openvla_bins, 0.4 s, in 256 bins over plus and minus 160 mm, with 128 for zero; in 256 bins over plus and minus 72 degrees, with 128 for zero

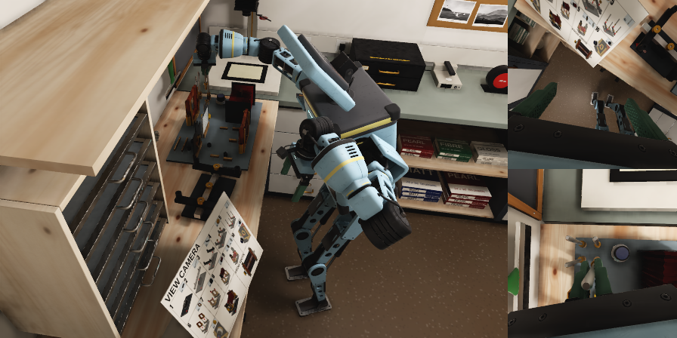R -252 -501 1960, -8 43 90, 99 -6 11, 9. L 112 46 1168, -29 74 61, -21 -67 71, 110. Base. Camera 1175, 3 -73 -68

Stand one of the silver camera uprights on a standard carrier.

128 120 64 125 119 116 15 128 128 128 128 128 128 255 128 128 128
